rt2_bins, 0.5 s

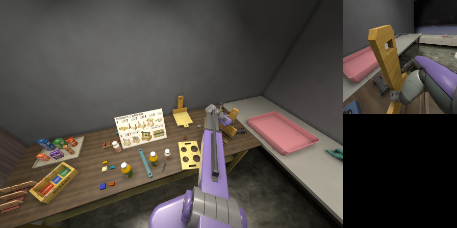R 517 -538 192, 18 -68 -71, -97 -25 0, 25, tips 16 14 123, 16 75 123, 7 33 70, -8 28 64, -17 31 56. Base. Camera 35 143 897, 70 -23 -67, -31 -95 0

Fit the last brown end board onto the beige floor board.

0 152 168 132 128 128 172 228 128 128 128 128 128 128 128 128 128 128 128 128 128 128 128 128 128 128
